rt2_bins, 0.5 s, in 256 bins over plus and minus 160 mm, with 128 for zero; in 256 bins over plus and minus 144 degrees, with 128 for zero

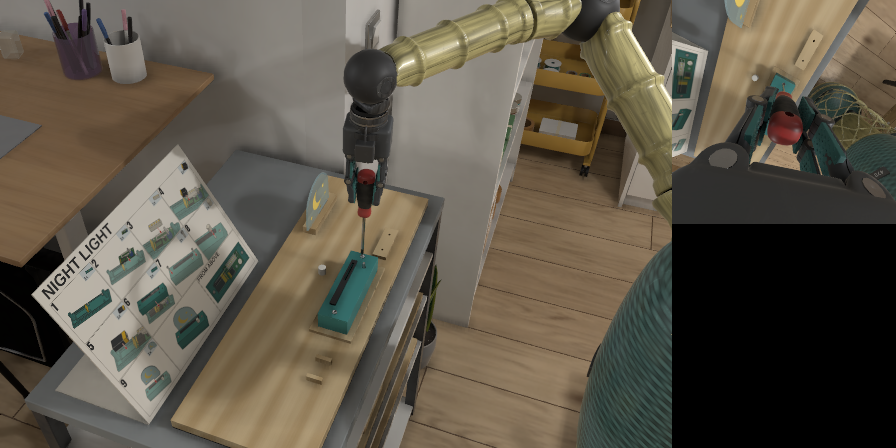R 667 -19 242, 1 -1 -100, -92 -40 0, 31. Camera 174 845 1026, 41 -63 -66, -84 -54 0

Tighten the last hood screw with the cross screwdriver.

0 127 128 128 128 128 180 255
